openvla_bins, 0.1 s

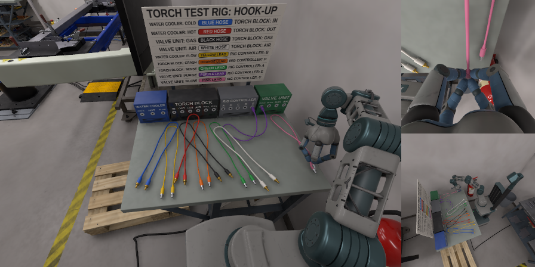R 474 111 697, 3 91 41, 75 25 -62, 8, tips 0 -18 156, 19 0 156, 0 9 151, -10 0 152. Base. Head -6 49. Camera 688, 0 -66 -75

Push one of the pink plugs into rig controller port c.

125 126 128 127 131 131 0 128 128 128 128 128 128 128 128 128 128 128 128 128 128 128 128 128
